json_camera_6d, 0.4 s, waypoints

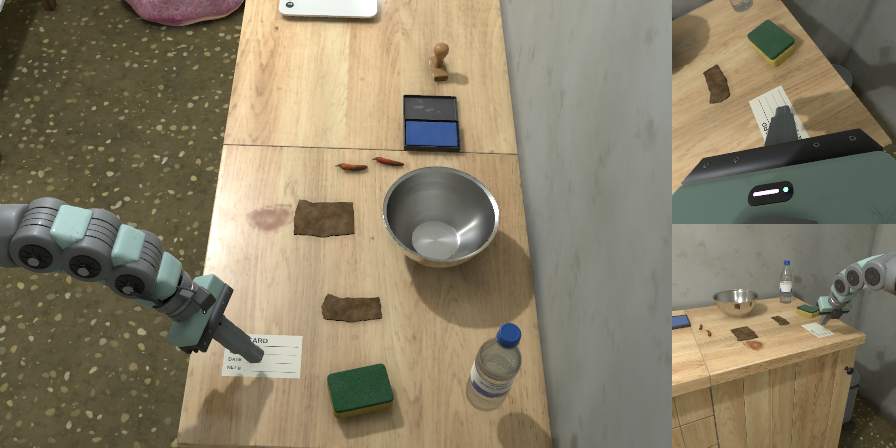R -132 207 1251, 61 60 52, -30 78 -54, 0. Base. Camera 1187, 1 -57 -82
{"arm": {"position": [-0.132, 0.207, 1.251], "rotation": [0.735, -0.175, -0.656, -0.299, 0.784, -0.544], "gripper": 0.000}, "base": [0.000, 0.000, 0.000]}

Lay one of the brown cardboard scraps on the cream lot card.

{"arm": {"position": [-0.103, 0.131, 1.288], "rotation": [0.744, -0.220, -0.631, -0.232, 0.800, -0.553], "gripper": 0.053}, "base": [0.000, 0.000, 0.000]}
